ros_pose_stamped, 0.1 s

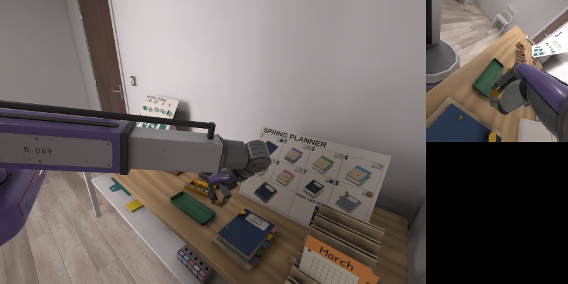R 617 -117 89, 1 1 -100, -36 93 1, 13, tips 15 33 121, 23 61 122, 6 61 123, -8 28 65, -17 31 56. Base. Camera 345 -559 517, 46 80 -38, 87 -49 1
pose: {position: {x: 0.6171, y: -0.1170, z: 0.0894}, orientation: {x: -0.183, y: 0.983, z: 0.006, w: 0.005}}
gripper: {position: 0.0126}
thumb: {thumb_x: 0.0148, thumb_y: 0.0335, thumb_z: 0.1215}
index: {index_x: 0.0232, index_y: 0.0610, index_z: 0.1223}
middle: {middle_x: 0.0058, middle_y: 0.0611, middle_z: 0.1228}
ring: {ring_x: -0.0081, ring_y: 0.0285, ring_z: 0.0647}
little: {little_x: -0.0168, little_y: 0.0312, little_z: 0.0562}
base: {forward: 0.0000, left: 0.0000, turn_left: 0.000}

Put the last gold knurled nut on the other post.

pose: {position: {x: 0.6222, y: -0.1684, z: 0.0796}, orientation: {x: -0.230, y: 0.973, z: 0.001, w: 0.000}}
gripper: {position: 0.0000}
thumb: {thumb_x: 0.0148, thumb_y: 0.0465, thumb_z: 0.1166}
index: {index_x: 0.0226, index_y: 0.0562, index_z: 0.1207}
middle: {middle_x: 0.0055, middle_y: 0.0523, middle_z: 0.1190}
ring: {ring_x: -0.0083, ring_y: 0.0285, ring_z: 0.0632}
little: {little_x: -0.0163, little_y: 0.0313, little_z: 0.0569}
